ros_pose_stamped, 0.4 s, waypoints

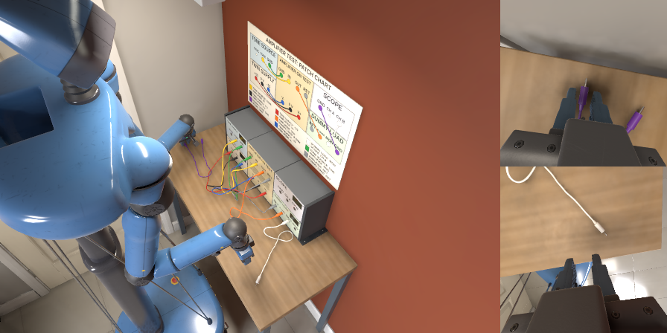R 314 -260 151, 14 0 -99, -1 -100 0, 26. L 414 545 28, -1 39 -92, 100 1 0, 24. Base. Camera 22 -781 1318, 35 57 -74, 85 -52 0
right_pose: {position: {x: 0.3140, y: -0.2600, z: 0.1512}, orientation: {x: 0.997, y: -0.004, z: 0.071, w: 0.001}}
right_gripper: {position: 0.0259}
left_pose: {position: {x: 0.4139, y: 0.5452, z: 0.0278}, orientation: {x: -0.690, y: -0.696, z: -0.138, w: 0.142}}
left_gripper: {position: 0.0238}
base: {forward: 0.0000, left: 0.0000, turn_left: 0.000}

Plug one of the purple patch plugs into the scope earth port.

right_pose: {position: {x: 0.3139, y: -0.2601, z: 0.1513}, orientation: {x: 0.997, y: -0.004, z: 0.071, w: 0.001}}
left_pose: {position: {x: 0.4139, y: 0.5450, z: 0.0169}, orientation: {x: -0.690, y: -0.696, z: -0.139, w: 0.141}}
base: {forward: 0.0001, left: 0.0000, turn_left: 0.000}
